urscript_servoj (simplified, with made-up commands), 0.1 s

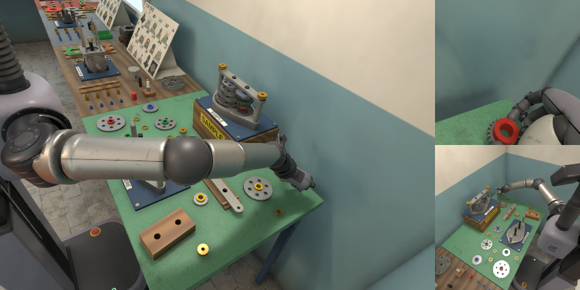R joints 108 42 39 64 74 35 -69, 681 -357 44, 39 24 -89, 50 -87 -1, 17, tips 14 19 91, 14 60 92, 5 37 52, -8 36 47. Torso joints 660. Base. Camera 137 -608 636, 46 59 -67, 83 -54 10
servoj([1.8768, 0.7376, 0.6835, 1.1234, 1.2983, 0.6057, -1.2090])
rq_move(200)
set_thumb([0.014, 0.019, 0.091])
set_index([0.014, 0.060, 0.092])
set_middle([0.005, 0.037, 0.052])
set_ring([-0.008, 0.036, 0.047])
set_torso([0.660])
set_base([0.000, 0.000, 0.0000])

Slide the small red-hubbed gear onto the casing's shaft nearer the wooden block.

servoj([2.0187, 0.7994, 0.6578, 1.3013, 1.2427, 0.6938, -1.1537])
rq_move(248)
set_thumb([0.014, 0.028, 0.088])
set_index([0.015, 0.051, 0.089])
set_base([0.000, 0.000, 0.0003])
